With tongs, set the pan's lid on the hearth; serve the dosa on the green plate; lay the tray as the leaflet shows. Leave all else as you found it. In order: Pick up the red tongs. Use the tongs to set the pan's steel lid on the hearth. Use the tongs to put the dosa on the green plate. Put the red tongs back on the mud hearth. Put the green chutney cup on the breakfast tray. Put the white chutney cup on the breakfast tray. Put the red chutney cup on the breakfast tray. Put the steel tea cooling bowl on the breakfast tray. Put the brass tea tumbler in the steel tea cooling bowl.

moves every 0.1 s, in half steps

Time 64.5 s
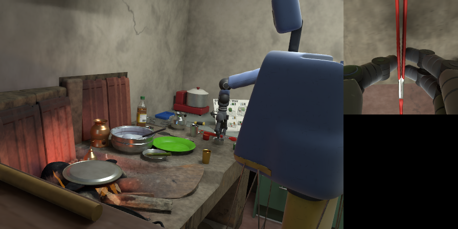C513 R593652772500600500557500582005t500486675i515513677m485515677e690522753

R471480447496526499500
R465476433494534498500
R461474428494538498500
R459474426493538500500e472496505
R461474428493538500500e475496504
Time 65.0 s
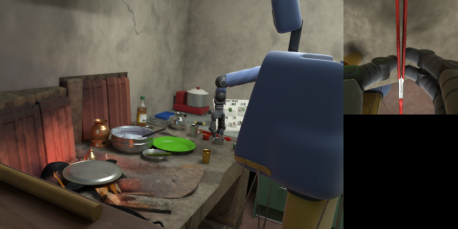C513 R584647756500600495579503561005t500486675i515513677m485515677e684521754

R461474428493538500500e475498504
R462476426493538500500e478500504
R459474426493536500500e475500504
R459474426492536501500e476500503
R461474428492538501500
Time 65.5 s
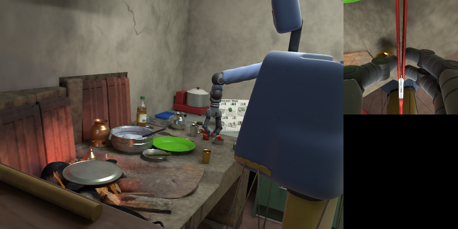C513 R573641737497599489595506530005t500486675i515513677m485514677e677520755

R462476426493538500500
R462476426491538499500
R461476428491538499500
R461478428491536499500
R461478428491534499500e469500502
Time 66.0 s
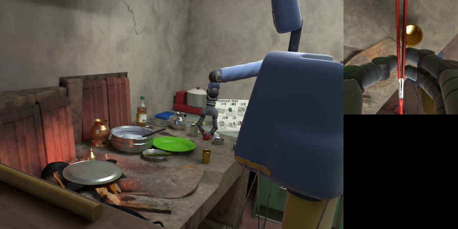C513 R562635719493599484600506496005t500486675i515513677m485514677e668521756

R462480426490534497500e463498500
R462482426488534496500
R461484428488534496500
R462486429486534495500
R464486427485532494500
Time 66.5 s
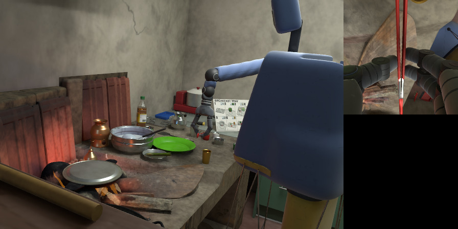C513 R552631700491597477593500464005t500486675i515513677m485514677e657521757

R462488426485530494500e461512499
R461490428485530494500e458512497
R461492428483530493500e464518499
R464492427481528492500i500481491
R464496427480528490500
